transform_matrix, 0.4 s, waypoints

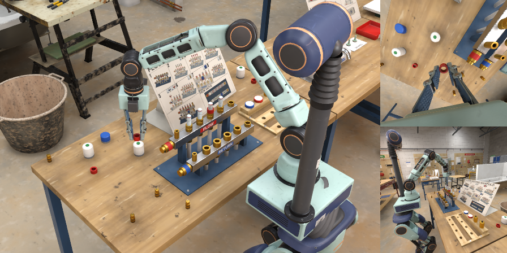R 515 271 178, 1 1 -100, -70 -71 -2, 25. Base. Camera -569 1048 1253, 57 -54 -62, -69 -72 0
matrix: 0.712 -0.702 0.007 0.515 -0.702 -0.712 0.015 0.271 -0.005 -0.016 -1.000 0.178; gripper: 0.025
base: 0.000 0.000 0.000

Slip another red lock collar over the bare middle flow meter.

matrix: 0.712 -0.702 -0.003 0.469 -0.702 -0.712 0.010 0.122 -0.009 -0.005 -1.000 0.239; gripper: 0.001
